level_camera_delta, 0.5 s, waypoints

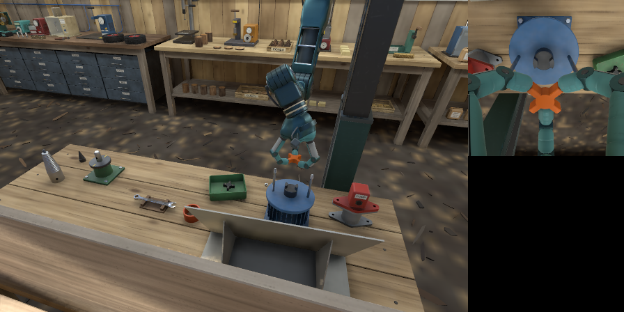R 170 450 623, 0 100 0, -69 0 72, 33, tips 0 -26 136, 21 12 136, -21 12 136. Base. Camera 692, -1 56 83, 100 1 0

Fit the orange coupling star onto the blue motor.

R503557501500500500485t500507497i490494494m511495494 B500500500
